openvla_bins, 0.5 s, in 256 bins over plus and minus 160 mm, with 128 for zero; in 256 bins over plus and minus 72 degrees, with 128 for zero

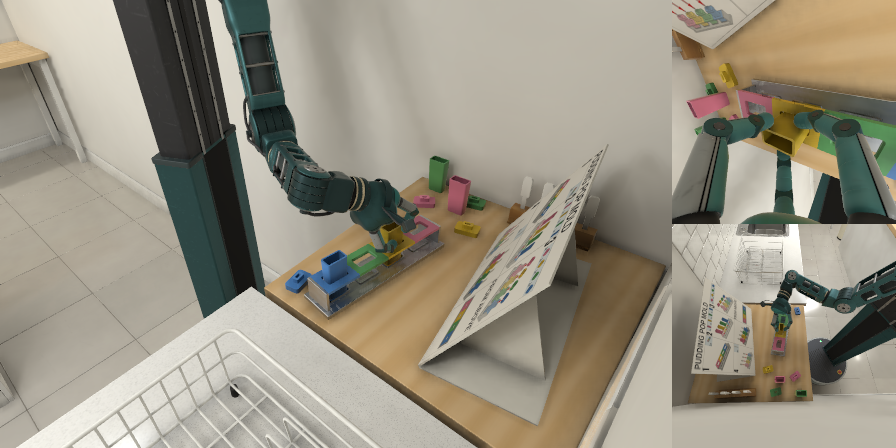R 118 18 908, 43 47 77, -87 43 23, 31, tips 0 -23 151, 19 11 151, -23 13 152. Base. Camera 1549, -5 -81 -59

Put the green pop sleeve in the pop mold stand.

128 128 128 128 128 128 87 128 121 130 135 132 130 120 132 130 128 128 128
